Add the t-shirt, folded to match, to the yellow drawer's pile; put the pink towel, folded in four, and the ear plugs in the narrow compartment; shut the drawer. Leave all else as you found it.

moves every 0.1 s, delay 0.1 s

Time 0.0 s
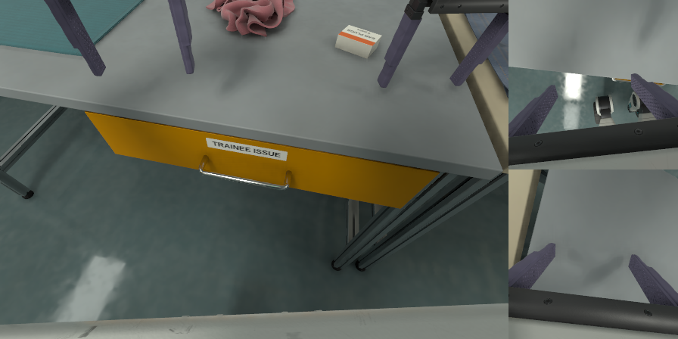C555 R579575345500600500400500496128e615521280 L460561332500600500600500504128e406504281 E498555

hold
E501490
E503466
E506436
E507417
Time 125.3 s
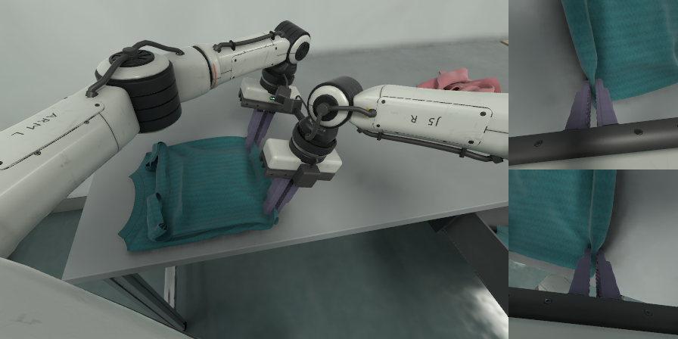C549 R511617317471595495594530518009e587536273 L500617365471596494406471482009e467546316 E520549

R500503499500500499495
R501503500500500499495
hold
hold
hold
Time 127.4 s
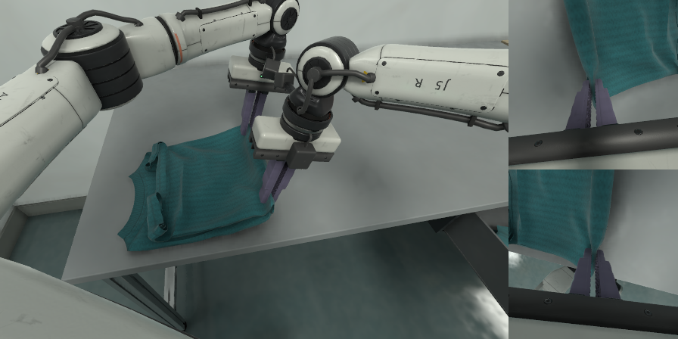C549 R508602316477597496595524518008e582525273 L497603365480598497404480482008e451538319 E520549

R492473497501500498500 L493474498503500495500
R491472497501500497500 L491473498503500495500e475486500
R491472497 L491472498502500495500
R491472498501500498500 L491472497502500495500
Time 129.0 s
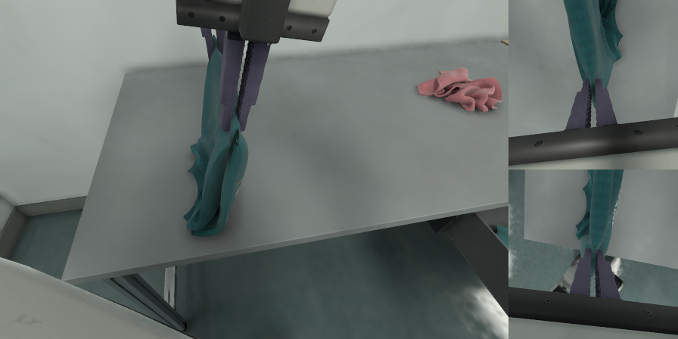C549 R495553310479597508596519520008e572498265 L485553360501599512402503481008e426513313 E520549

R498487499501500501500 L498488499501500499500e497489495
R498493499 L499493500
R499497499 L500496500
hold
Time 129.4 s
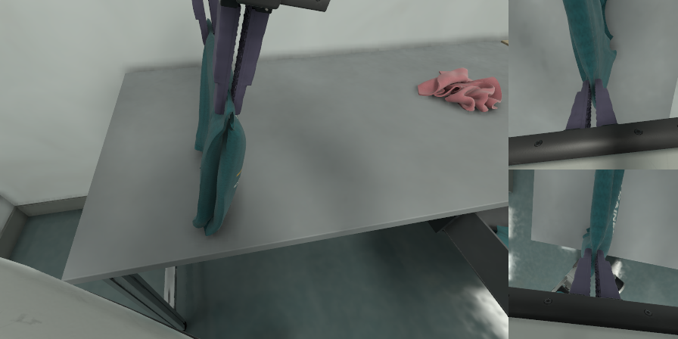C549 R494548310478597510596519520008e571497265 L484548360502599513402505481008e425510311 E520549

R500499500
hold
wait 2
R500497500e501496499 L500497500e499497500
R500490500e501489499 L500490500e499490500
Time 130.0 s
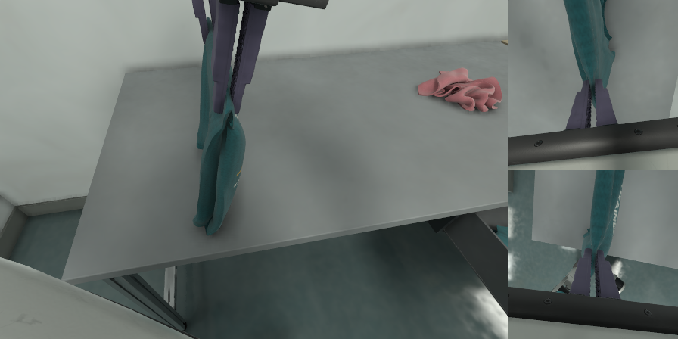C549 R494548310478597510596520520008e571496265 L484548360502599513402504481008e425509311 E520549

R500482500e501482500 L500481500e500482500
R500475500e500477499 L500475500e500477500
R500472500e499475499 L500472500e501475499
R500474499e500477499 L500474500e501476499
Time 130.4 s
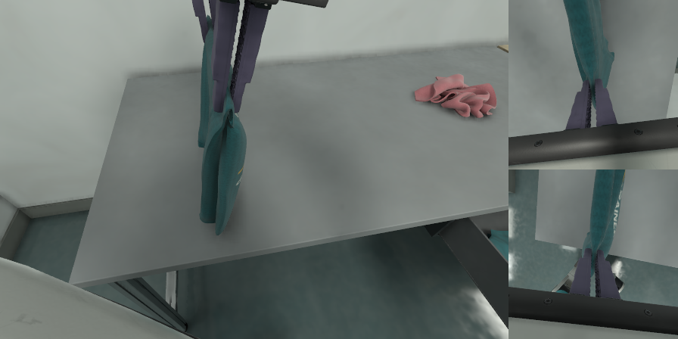C549 R494547310478597510596520520008e571495264 L484547360502599513402505481008e426508311 E520549

R500477499e500478499 L500477500e500478500
R500479500e500479499 L499479501e499479500
R500480500e501480500 L499480501e499480500
R500480500e501480500 L500480500e499480500
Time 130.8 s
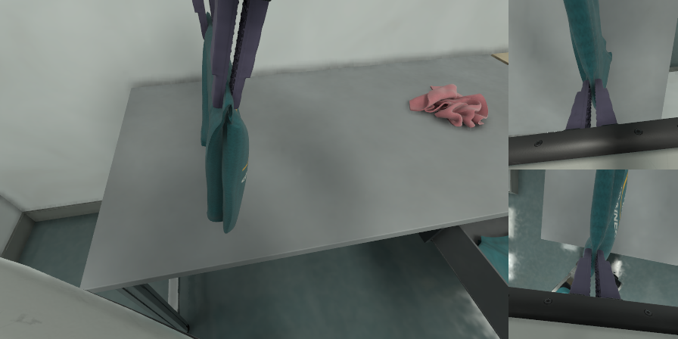C549 R494546310478597510596520520008e571495264 L484546360502599513402504481008e426508311 E520549

R500481500e501479500 L500482500e499480500
R500486500e502482501 L500486500e497483500
R500494500
hold
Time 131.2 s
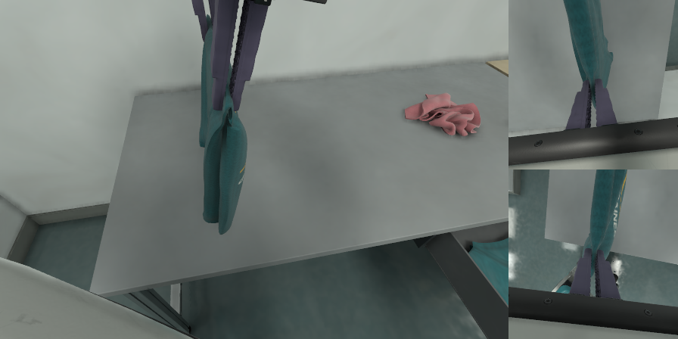C549 R494548310478597510596519520008e571497265 L484548360502599513402504481008e425510311 E520549

hold
hold
R500498499
hold
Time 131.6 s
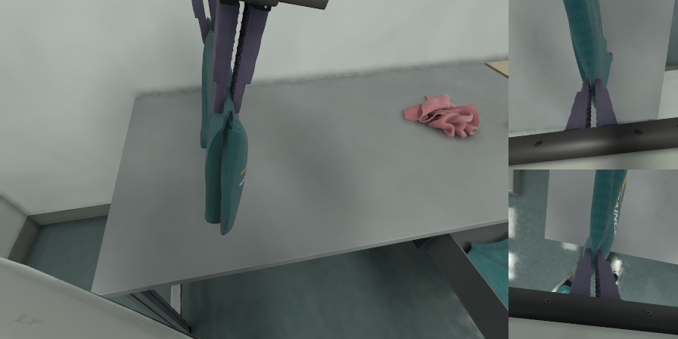C549 R494548310478597510596519520008e571497265 L484548360502599513402504481008e425510311 E520549

hold
hold
hold
hold
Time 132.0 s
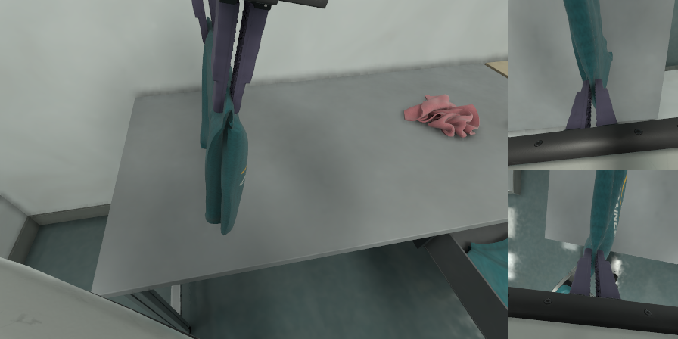C549 R494548310478597510596519520008e571497265 L484548360502599513402504481008e425510311 E520549

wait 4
R501499500 L500499500
R501498500 L501498500
R502497499501499499500 L501496499
R504495499501499498500 L501494499501498499500
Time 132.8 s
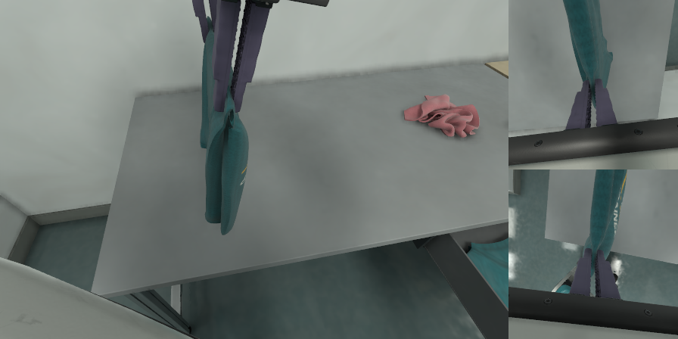C549 R494547310479597510596519521008e571496264 L484547359502599513402504481008e426510311 E520549

R505492499500498497500 L501493498500497499500
R507489499500497496500 L502490498500497499500
R509487498501497496500 L503487497500497499500e504488496
R511485498501496495500 L504484496500496499500e505484494
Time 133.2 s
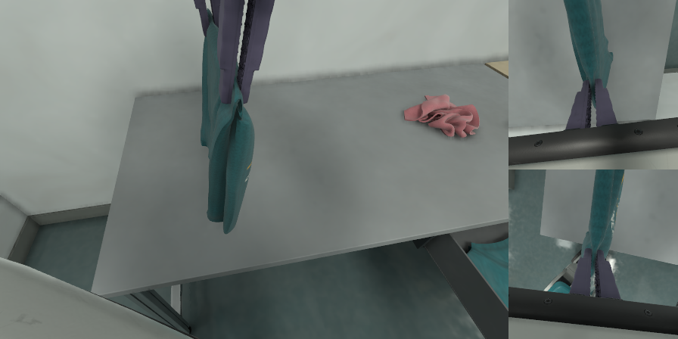C549 R497543309483598510596514524008e570494263 L485543358503599513403506477008e427507310 E520549

R513483498501495493500 L505482495500495499500e507485495
R514481498502495493500 L505481495500494499500e507485494
R515480498502494493500 L505481496500493498500e508483493
R517479498501494492500 L506480495500493498500e508485493
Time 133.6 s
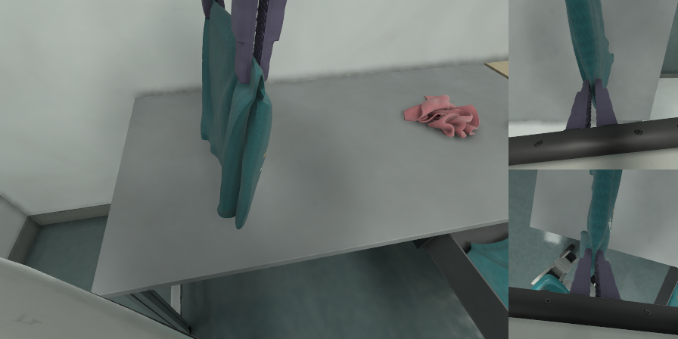C549 R503535309492599511595504532007e568490260 L487535356503599513405507468008e430500307 E520549

R517481498501493492500 L506480494500493498500e509488495
R517483499501493493500 L506483494500493499500e509488494
R519485499501493494500 L506485493500492499500e508486492
R521487499501492495500e505491491 L507487492500491498500e506488493
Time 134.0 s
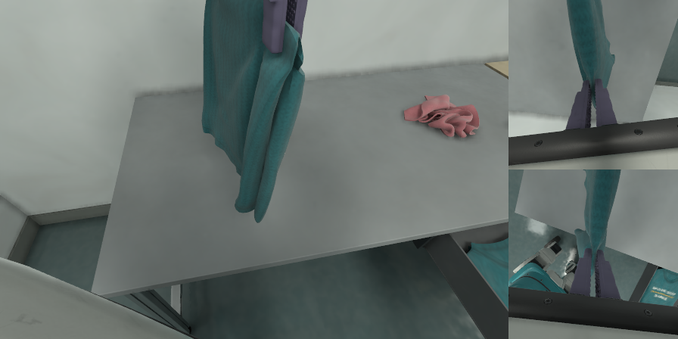C549 R511527308501599512591494542007e567487258 L490527354504599513410509458008e434494304 E520549

R522490499501491495500e508490489 L508490491500491498500
R522493499500490496500e512493491 L509494491499491498500
R524496499500490497500e515495492 L509496490499490498500
R525498500500490497500e516495490 L509498490499489499500
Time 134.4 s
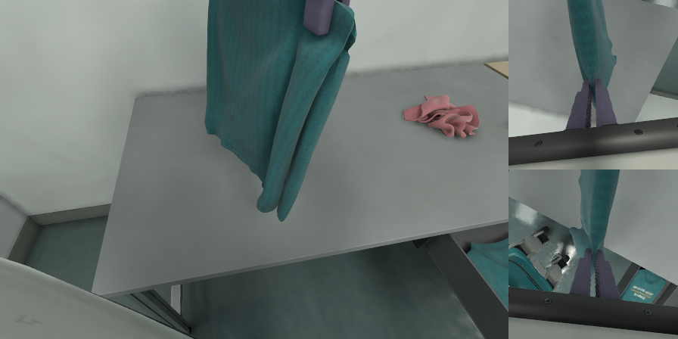C549 R521524308505599513583489555007e572484254 L494524350505599513417511446008e435492303 E520549

R525499500499489498500e517498492 L510499488500489499500
R525500500499489498500 L511500487500489499500
R526501500499489498500 L511501488499489498500
R526501500499489498500 L512502487499489498500
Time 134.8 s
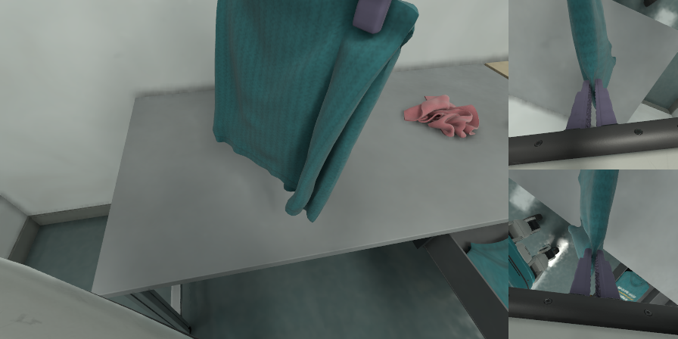C549 R532524308505599513572487568007e580484251 L498524344504599513427512432008e437490302 E520549

R526501501500489498500e518502492 L512501487499488498500
R526501501500488498500e516498489 L512501486499488498500
R526500501499488498500e515500491 L512501485499488498500
R525501502499488498500e515504495 L513501485500488499500
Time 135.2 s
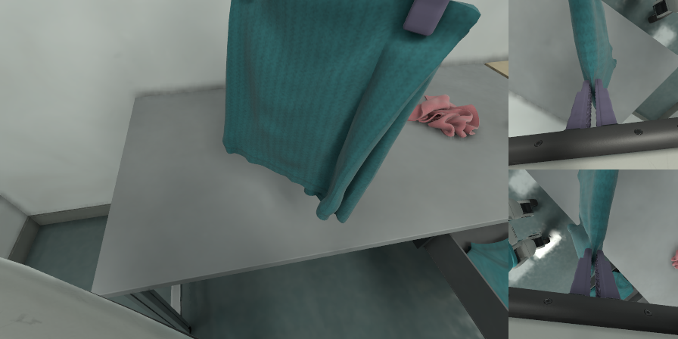C549 R544525308505599514559486579007e588485248 L504525338505599513441513420008e438489301 E520549

R525502503499488498500 L513502486500489499500
R523501502499489499500 L513502486499489498500
R521500502500490499500e511502493 L512501487499490498500
R518501502500491498500e507497491 L510500488499491499500
